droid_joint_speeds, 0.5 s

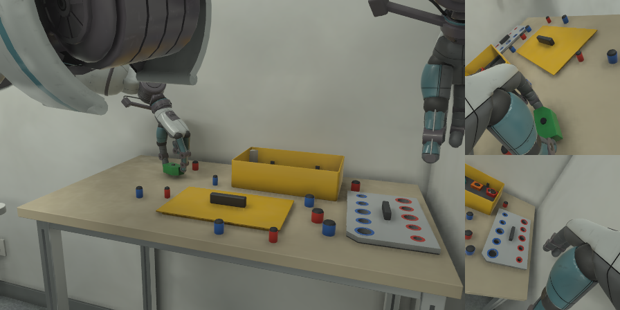R joints 39 147 -41 141 47 -4 83, 444 -464 237, 0 0 -100, 100 0 0, 119, tips 21 -14 152, 30 130 154, 6 130 155. L joints 124 64 -114 108 122 -50 -67, 612 246 40, 0 -1 -100, 5 100 -1, 35, tips 21 -20 153, 21 -96 155, 9 -55 85. Torso joints 405. Base. Camera -178 -529 351, 79 56 -25, 58 -81 2

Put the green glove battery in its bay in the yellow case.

[-0.01, -0.02, 0.00, 0.00, -0.01, -0.02, 0.00, 0.00, 0.000, 0.000, 0.000, 0.000, 0.000, 0.000, 0.000, 0.000, 0.000, 0.17, 0.12, -0.16, 0.26, -0.45, 0.38, 0.93, 0.83, 0.000, 0.000, 0.000, 0.000, 0.000, 0.000, 0.000, 0.000, -0.009, 0.005, 0.000, 0.000, 0.000]
